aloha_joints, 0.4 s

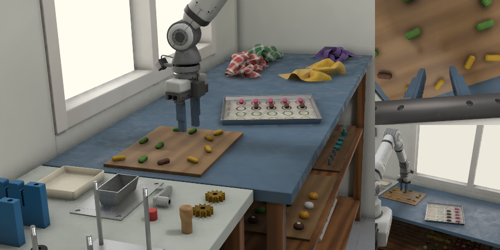R joints 17 48 93 -1 40 23, 620 -168 71, -1 0 -100, -63 -77 1, 41. Torso joints 543. Base. Camera 609 1238 490, 1 -96 -29, -100 0 -5
[0.289, 0.830, 1.621, -0.010, 0.695, 0.403, 0.37, 0.543, 0.000, 0.000, 0.000]

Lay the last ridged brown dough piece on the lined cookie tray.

[0.135, 0.897, 1.499, 0.000, 0.747, 0.686, 0.37, 0.543, 0.000, 0.000, 0.000]
